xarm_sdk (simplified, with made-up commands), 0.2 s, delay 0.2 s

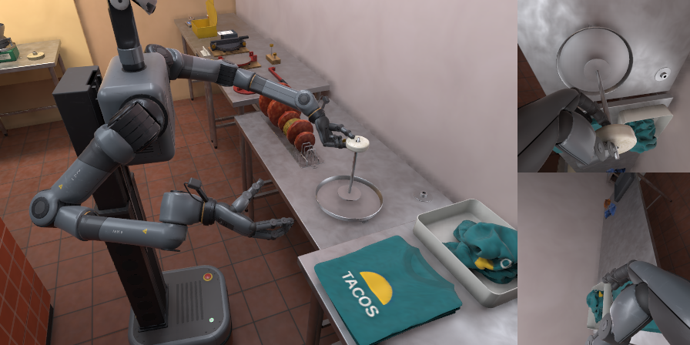R 360 -426 1200, 92 39 8, 38 -82 -42, 96, tips 17 -13 122, 29 106 123, 6 107 125, -18 107 121. L 729 -21 1071, 67 -74 3, 12 14 98, 7, tips 16 -30 123, 25 -63 125, 6 -45 64, -14 -43 57. Base. Camera 225 -1040 1775, 13 78 -61, 98 -18 -2
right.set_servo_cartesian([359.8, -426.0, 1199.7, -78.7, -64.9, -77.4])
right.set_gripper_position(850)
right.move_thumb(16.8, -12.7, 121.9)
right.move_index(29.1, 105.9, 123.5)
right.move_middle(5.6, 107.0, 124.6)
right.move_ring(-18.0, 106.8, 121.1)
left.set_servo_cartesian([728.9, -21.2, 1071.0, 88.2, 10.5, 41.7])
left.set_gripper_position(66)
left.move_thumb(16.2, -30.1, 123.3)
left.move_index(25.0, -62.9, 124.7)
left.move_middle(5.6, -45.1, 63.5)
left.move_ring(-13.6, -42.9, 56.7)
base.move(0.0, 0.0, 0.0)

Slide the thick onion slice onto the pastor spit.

right.set_servo_cartesian([359.6, -425.8, 1199.9, -78.7, -64.9, -77.4])
left.set_servo_cartesian([728.0, -21.0, 994.7, 88.2, 10.5, 41.7])
left.set_gripper_position(0)
left.move_thumb(20.4, -45.1, 119.2)
left.move_index(24.0, -48.4, 119.6)
left.move_ring(-13.5, -43.0, 56.7)
